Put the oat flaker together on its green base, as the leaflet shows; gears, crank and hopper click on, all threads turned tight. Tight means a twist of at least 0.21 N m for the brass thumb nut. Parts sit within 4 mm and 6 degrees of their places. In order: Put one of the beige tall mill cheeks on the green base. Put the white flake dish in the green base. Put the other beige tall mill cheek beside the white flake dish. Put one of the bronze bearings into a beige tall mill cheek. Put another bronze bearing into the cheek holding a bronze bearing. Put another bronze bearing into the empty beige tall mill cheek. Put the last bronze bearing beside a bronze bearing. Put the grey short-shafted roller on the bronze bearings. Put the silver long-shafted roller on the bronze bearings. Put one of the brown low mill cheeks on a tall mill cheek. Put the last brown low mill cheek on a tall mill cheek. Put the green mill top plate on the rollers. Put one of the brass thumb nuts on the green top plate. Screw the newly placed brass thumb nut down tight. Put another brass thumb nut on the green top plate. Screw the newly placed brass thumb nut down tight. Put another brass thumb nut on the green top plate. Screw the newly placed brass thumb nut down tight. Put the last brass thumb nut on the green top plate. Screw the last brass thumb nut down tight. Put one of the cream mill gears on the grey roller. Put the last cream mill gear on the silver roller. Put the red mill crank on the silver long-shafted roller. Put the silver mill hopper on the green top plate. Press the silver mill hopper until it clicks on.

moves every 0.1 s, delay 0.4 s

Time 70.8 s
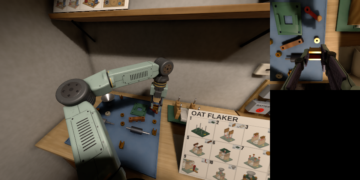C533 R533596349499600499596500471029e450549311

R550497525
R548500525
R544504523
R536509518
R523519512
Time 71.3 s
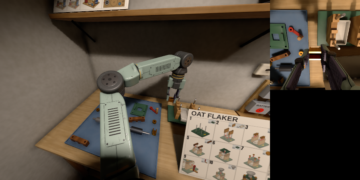C533 R560592362499600499596500471029e477547323

R509526507
R501527504
R500522501
R500513500
R499505500
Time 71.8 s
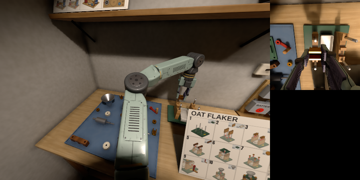C533 R578597371499600500596500471029e500550328

hold
hold
hold
hold
R500501500501499500500
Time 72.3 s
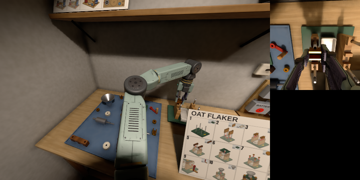C533 R579605371500600500596500471029e500555329

R500503500
R500504501
R500505501
R500505500
R500505500
R500505500
R500505500
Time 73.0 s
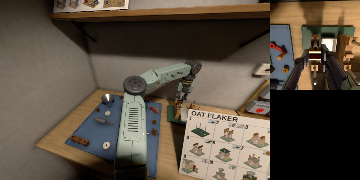C533 R579606372500600501596500472029e499555329

R500505500
R500505500
R500505499
R500505500
R500504500
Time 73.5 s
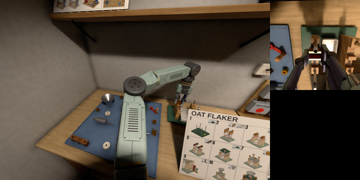C533 R579609372500600501596500472029e499556330

hold
R500500500
hold
hold
hold
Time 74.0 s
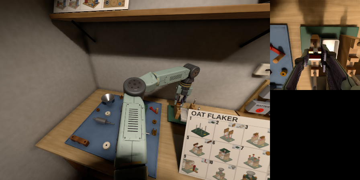C533 R579611372500600501596500472029e499557330

hold
hold
R500501500500500500511
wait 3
R500499500
R500491500
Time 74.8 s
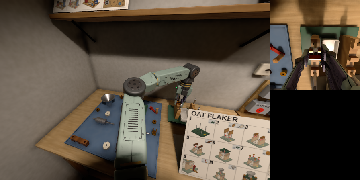C533 R579611371500600501596500472029e498557330

R500479500
R500467500
R500459500
R494462503
R485472506
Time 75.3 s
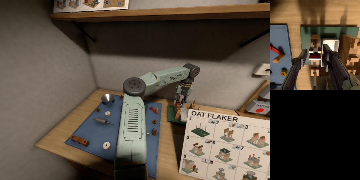C533 R579610371500600501596500472040e498557330

R471484511
R459491516
R453497519500501500500
R449501520500504500500
R448504520500509500500
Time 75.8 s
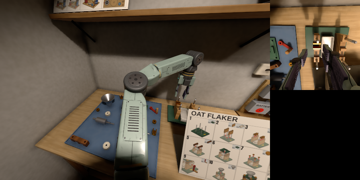C533 R576592373500600501596500472040e499549327

R449505520500513501503
R450507520500515501500
R448508520499516501503
R448509520499516500500
R449509520500516500500
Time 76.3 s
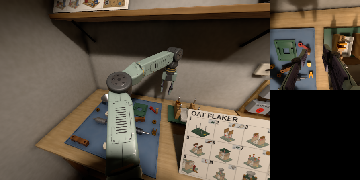C533 R551591382500600501594500466040e483549326

R450511520500516500500
R450511519500516501500
R450512519500516501500
R450513519500516500500
R449514520500517500500
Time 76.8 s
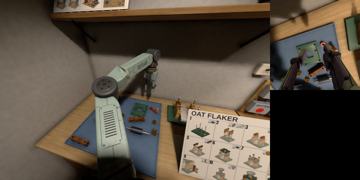C533 R524595393500600500580500440044e469553323

R452514519501516500500
R451516519501512501500
R450517519500507501500
R453520519
R458521517
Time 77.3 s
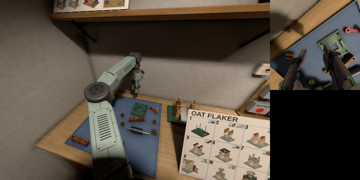C533 R498601403500600499559499419044e462559322

R468520513
R480518509
R491512505
hold
R500500500501500500500
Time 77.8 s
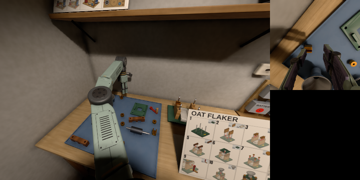C533 R472611413500600499549499413044e463565324

hold
hold
hold
hold
R501508500
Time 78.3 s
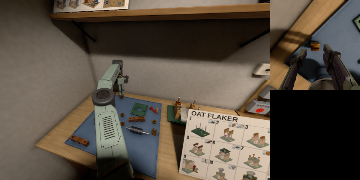C533 R467616415500600500549500413044e464568326

R501518500500501500500
R500525500
R500526500
R501523500
R501517500
R500509500
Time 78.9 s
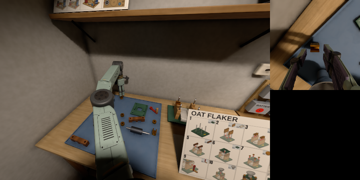C533 R467620415500600500549500413044e463570325

hold
hold
R500499500500500500480
hold
hold
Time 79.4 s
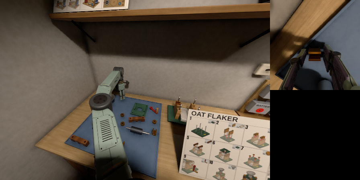C533 R467630415500600500548500413044e461574325

hold
hold
hold
hold
hold
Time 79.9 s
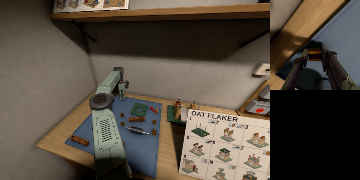C533 R467630415500600500549500413029e461574325

R500489500
R503478498500499500500
R515471493500497500500
R528471487500494500500
R537474482500492500500
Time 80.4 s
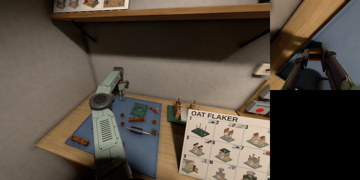C533 R467630415500600500549500413029e461574325

R543476479500491500500
R546478477499490500500
R548480476499490499500
R548483477499490499500
R549483477499489499500
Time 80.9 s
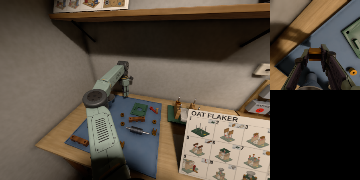C533 R479616409499600501557501418029e458567322

R549484477500489500500
R549485477500490500500
R550485476500490499500
R550486476499490499500
R549487476499490500500
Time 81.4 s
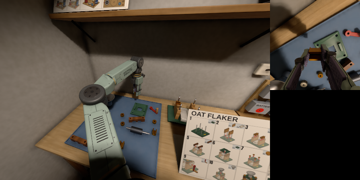C533 R505606397500600500571500430029e458560321

R549488476499490500500
R550489476500489499500
R550490477500490499500
R549491477500490500500
R550492476500490500500
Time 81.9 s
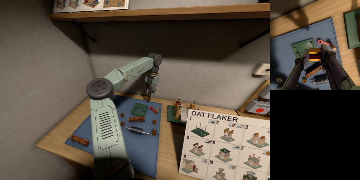C533 R531599384499600500583501444029e466554322

R549494476500490500500
R548496477500490500500
R544500479500492499500
R536506483500494499500
R522516489
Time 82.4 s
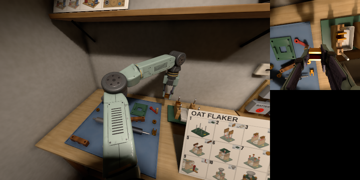C533 R557594371500600500592500461029e480549325

R511524495
R503525499
R500521500
R499512500500499500500
hold
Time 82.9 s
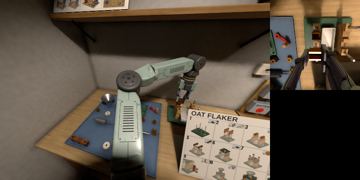C533 R575598363499600500596501471029e493548327

R500499500500500500500
hold
hold
hold
R501501500
R501503500
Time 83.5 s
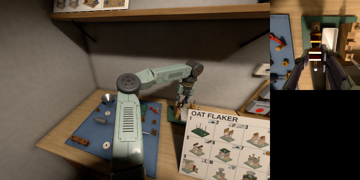C533 R576605363500600500596500472029e493552328

R501505500
R501505500
R500505500e499506502
R500505500
R500505500
R500505500
R500505500
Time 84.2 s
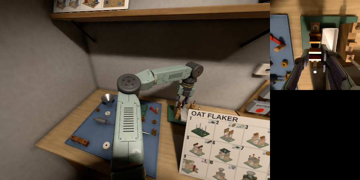C533 R576607363500600500596500472029e493552328

R500505500
R500505500
R500505500
R500504500
hold
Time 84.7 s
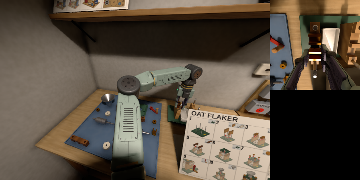C533 R576609363500600500596500471029e493554329

hold
R500500500
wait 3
R500500500500500500511
hold
hold
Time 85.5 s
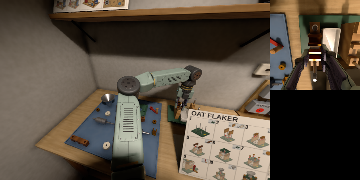C533 R576611363500600500596500471029e492555329

hold
R500496500
R500487500
R499476500500498500500
R498468499500493500500
R495467496500487500500
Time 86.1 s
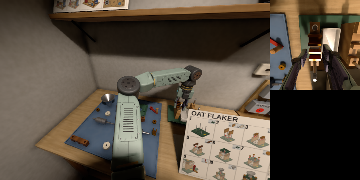C533 R576611363500600500596500471040e492555329

R491469493500483500500
R486473490500482500503e487486493
R481479486500481500500e481496496
R478487484500481500500e476498495
R476494483500481500500e473495492
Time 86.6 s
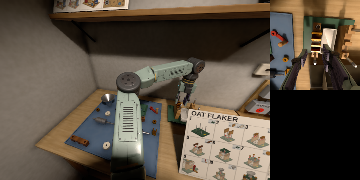C533 R575599362500600500598500481040e493549327

R474498481499482500500e472496492
R474503480499481500500e472507496
R475507482499481500500e472508495
R475510482499481501500e471503491
R475511482499481501503e472499488
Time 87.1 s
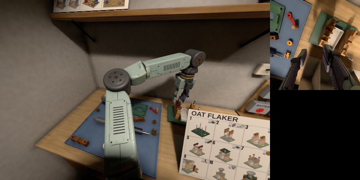C533 R565589355500600501599500515043e482544323

R476513482500481500500e473501488
R477515483499482500500e474512493
R477516483499481500500e474516494
R478517484499481500500e476510491
R478518484500481501500e476503487
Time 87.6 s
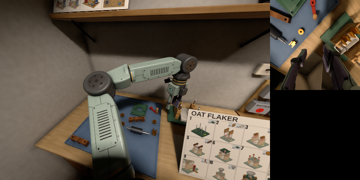C533 R552593345500600501588500548043e466546319

R479518484500482501500
R480521485499481500500
R481522486499481500500
R483522488500482500500
R486521490500485500500
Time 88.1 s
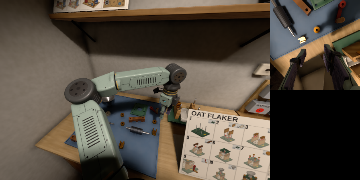C533 R540601336500600501566500575046e453550314

R491519494499491500500
R495515497499495500500
R498508498
hold
hold
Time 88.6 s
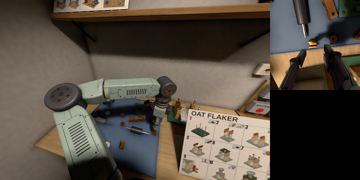C533 R531613329500600501539500592046e443551306

hold
R501508501
R501517501501500500500
R501525500e499512505
R501526500e500514506
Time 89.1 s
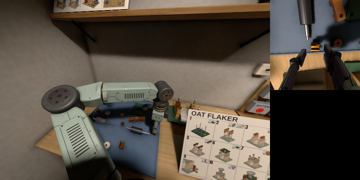C533 R529616328500600500535500594046e442552306

R501522500
R500516500
R499509500
hold
R500500500
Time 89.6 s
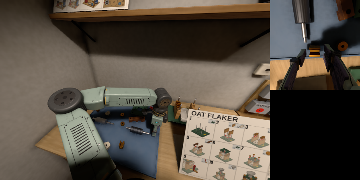C533 R530627328500600500535500594046e442556308

R500499500500500500478
hold
R500500500
hold
hold
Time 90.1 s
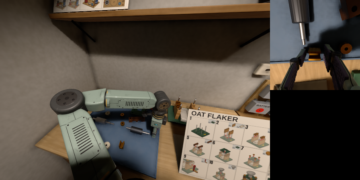C533 R529630328500600501535500594046e442558308

hold
hold
hold
hold
hold
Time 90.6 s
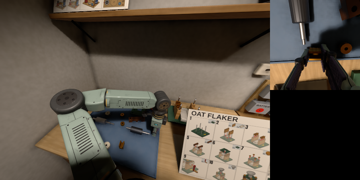C533 R529630328500600500535500594029e442558309

R500489500
R501477500500502500500
R506467502500507500500
R512464505500513500500
R518463509500517501500
R522465511500519501500
R525469512500519500500e525496517
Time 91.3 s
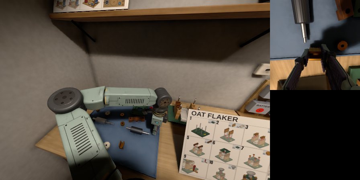C533 R530624328500600501537499593029e442556308

R528471513500519499500
R530474515500519500500
R531476515500519500500
R532479515501519500500
R533480516501519500500
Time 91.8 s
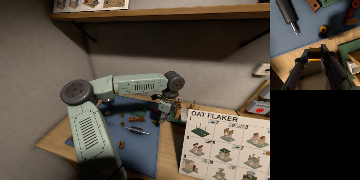C533 R540606333500600500564500577029e451551313

R534483517500518500500
R535485517500518499500
R536488518501519499500
R537490518501519499500
R538492518501519500500
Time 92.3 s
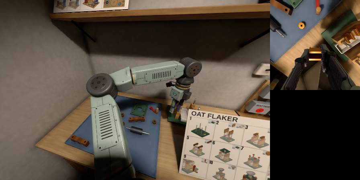C533 R557594342499600500586501551029e469549321

R537495518501519500500
R537498518501519500500
R538501519501519499500
R538505519501519499500
R536509518501518499500
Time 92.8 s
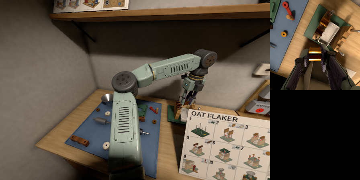C533 R577588351500600500598500518029e490549327

R533514517501518500500
R530519515501517500500
R520524510501510500500
R511527506501504499500
R504527503
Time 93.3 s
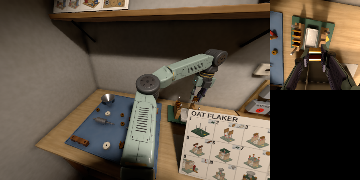C533 R596590360500600500599500484029e513552327

R501521501
R500512500
hold
hold
R500500500
